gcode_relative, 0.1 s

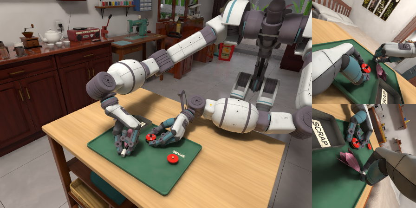R 924 -304 30, 42 13 -90, -32 95 -2, 2, tips 21 42 153, 24 73 155, 9 56 78. L 800 -258 19, 57 -69 -45, -77 -64 -1, 20, tips 24 -29 153, 23 -84 155, 9 -56 79. Camera 1335 80 548, -74 -46 -50, -54 84 3

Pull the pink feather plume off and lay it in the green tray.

T1 G91 G1 X0.0 Y0.0 Z0.0 A0.0 B0.0 C0.0 S2.8
T2 G91 G1 X0.0 Y0.0 Z0.0 A0.0 B0.0 C0.0 S5.1
